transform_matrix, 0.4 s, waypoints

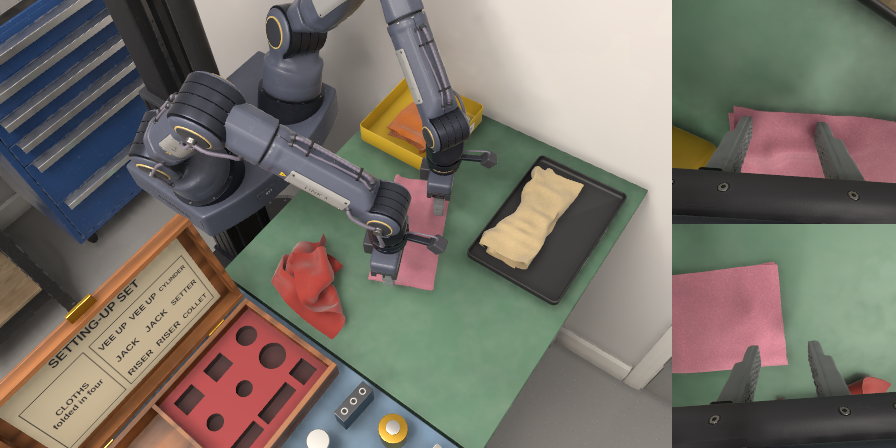R 537 -104 76, -3 7 -100, 40 -92 -7, 44. L 501 124 16, -1 2 -100, 39 -92 -2, 58. Camera 889 -548 1091, -41 38 -83, 78 62 -10
right matrix: 0.918 0.395 -0.028 0.537 0.396 -0.916 0.066 -0.104 0.000 -0.072 -0.997 0.076; gripper: 0.044
left matrix: 0.919 0.394 -0.009 0.501 0.394 -0.919 0.019 0.124 -0.001 -0.021 -1.000 0.016; gripper: 0.058

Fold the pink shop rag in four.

left matrix: 0.919 0.395 -0.009 0.503 0.395 -0.919 0.020 0.135 0.000 -0.022 -1.000 0.050
